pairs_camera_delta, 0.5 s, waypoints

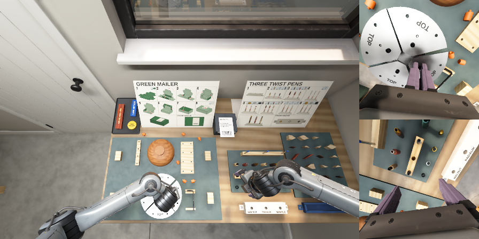R 299 296 768, 0 36 93, 51 80 -31, 94. L -50 363 796, 0 36 93, 93 -33 13, 9. Base. Head 0 69. Camera 1813, 0 -36 -93

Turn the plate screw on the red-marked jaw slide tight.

R: position x=+0 y=+0 z=+0 | L: position x=+0 y=+0 z=+0 rotation rx=-0.4 ry=+23.0 rz=+58.8 grip=-9
